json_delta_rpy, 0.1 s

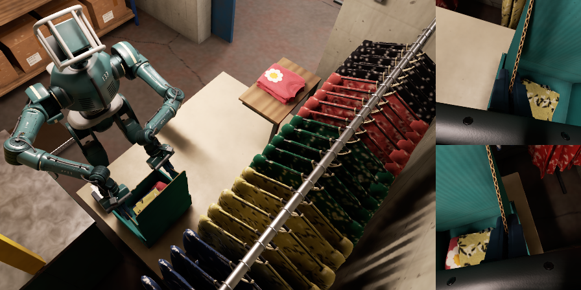R 660 -212 274, 57 1 -82, 5 -100 2, 3. L 620 38 271, 55 14 -82, 20 -98 -3, 3. Base. Camera 1206 -268 1501, -39 37 -84, 66 75 3

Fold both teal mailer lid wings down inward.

{"right": {"position": {"x": -3.2, "y": -0.4, "z": -2.7}, "rotation": {"roll": 0.0, "pitch": -1.8, "yaw": -0.4}, "grip": 0.04}, "left": {"position": {"x": -4.2, "y": 0.0, "z": -2.6}, "rotation": {"roll": 0.3, "pitch": -1.7, "yaw": -0.1}, "grip": 0.04}}
